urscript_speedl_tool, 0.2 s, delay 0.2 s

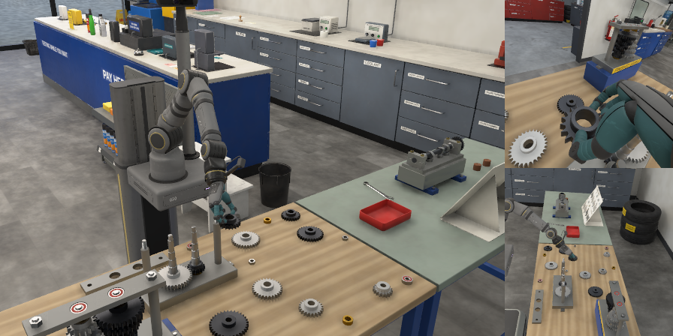R -64 705 1193, 48 85 -23, -46 1 -89, 21, tips 13 16 91, 14 61 92, 5 38 53. Base. Camera 1733, 0 41 91, 100 0 0

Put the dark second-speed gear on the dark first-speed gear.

speedl(in_tool([-0.144, 0.053, -0.077, -0.06, 0.00, 0.08]), a=5)
rq_move(237)
set_thumb([0.000, 0.000, 0.000])
set_index([0.000, 0.000, 0.000])
set_middle([0.000, 0.000, 0.000])
set_base([0.000, 0.000, 0.00])
